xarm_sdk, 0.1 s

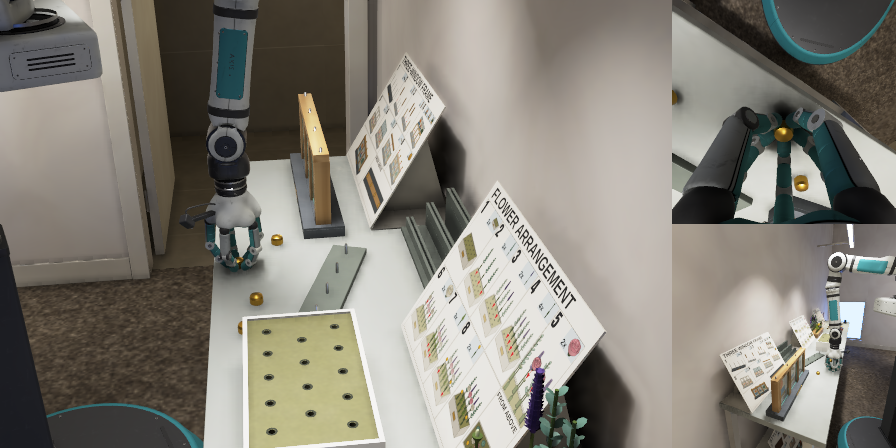R 360 -131 16, 0 0 -100, 67 74 0, 20, tips 0 -18 146, 16 -5 147, 10 14 147, -11 15 146, -17 -6 147. Base. Camera -77 -1439 784, 40 80 -45, 89 -45 -2
arm.set_servo_cartesian([359.5, -130.8, 16.3, 179.8, 0.0, 137.7])
arm.set_gripper_position(107)
arm.move_thumb(0.0, -17.7, 146.5)
arm.move_index(16.5, -5.0, 146.7)
arm.move_middle(10.0, 14.2, 147.1)
arm.move_ring(-10.9, 15.2, 146.3)
arm.move_little(-17.2, -5.6, 147.2)
base.move(0.0, 0.0, 0.0)

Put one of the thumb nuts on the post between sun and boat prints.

arm.set_servo_cartesian([360.5, -129.7, 35.6, 179.8, 0.0, 139.9])
arm.set_gripper_position(26)
arm.move_thumb(0.0, -7.4, 141.1)
arm.move_index(0.4, -0.4, 138.0)
arm.move_middle(-0.3, -0.1, 137.3)
arm.move_ring(-2.2, 3.1, 138.0)
arm.move_little(-0.7, 0.3, 137.3)
